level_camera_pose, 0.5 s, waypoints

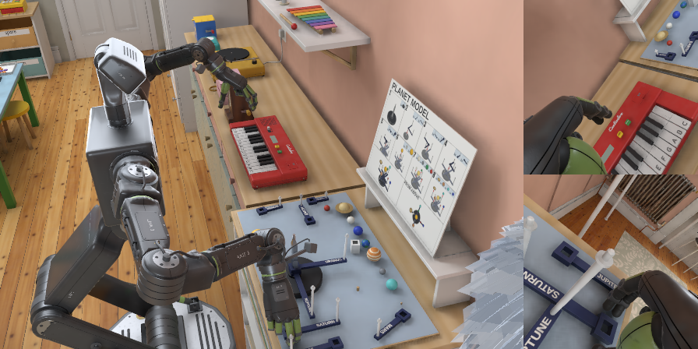R 12 997 843, 0 100 0, 25 0 -97, 40, tips 15 19 125, 23 75 125, 6 74 125, -10 40 66, -21 39 60. L -128 776 1644, 0 100 0, -98 0 21, 96, tips 15 12 123, 24 -105 124, 6 -106 125, -10 -40 66, -22 -39 60. Base. Camera 1802, -3 54 84, 100 5 0
R503749461500600500525500403040t500500500i500500500m500500500r500500500l500500500 L468694661500600500402500521096t500500500i500500500m500500500r500500500l500500500 B500500500

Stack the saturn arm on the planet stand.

R503749461500600500524500403030t500505500i500496500m500495500l501500500 Li499500500r500500501
